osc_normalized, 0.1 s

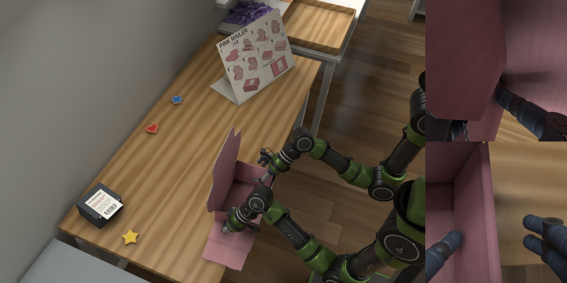R 550 -127 830, 58 -12 -81, 4 -98 18, 62, tips 0 -44 145, 12 36 147, -12 35 147. L 583 118 803, 45 -31 -84, 12 95 -28, 0, tips 0 7 144, 12 -8 147, -12 -6 145. Base. Camera 291 892 2156, 27 -61 -75, -91 -41 0

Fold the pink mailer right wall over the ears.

[0.003, 0.004, -0.002, -0.006, 0.005, 0.001, 0.10, 0.000, 0.000, 0.000, 0.000, -0.008, 0.000, 0.000, -0.008, 0.000, 0.000, 0.000, 0.000, 0.000, 0.000, 0.000, 1.00, 0.000, 0.000, 0.000, 0.000, 0.000, 0.000, 0.000, 0.000, 0.000, 0.000, 0.000, 0.000]
